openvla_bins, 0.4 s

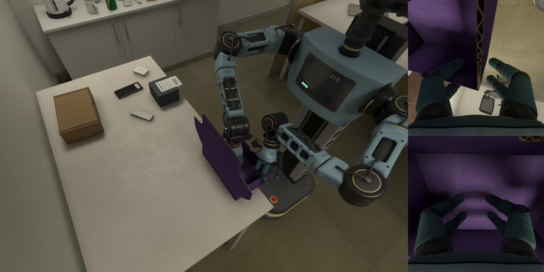R 103 101 926, -4 59 80, 54 69 -49, 35, tips 19 -28 130, 19 23 129, -19 30 130, -19 -25 130. L 241 159 850, -1 93 37, 83 -19 52, 39, tips 18 29 131, 19 -26 130, -19 -27 131, -19 29 131. Base. Camera 1618, 3 -59 -80

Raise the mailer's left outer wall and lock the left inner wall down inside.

126 121 115 128 128 128 86 128 131 128 128 123 128 128 126 128 128 133 128 126 130 128 128 128 128 86 128 128 128 128 125 129 128 127 128 128 128 128 128 128 128
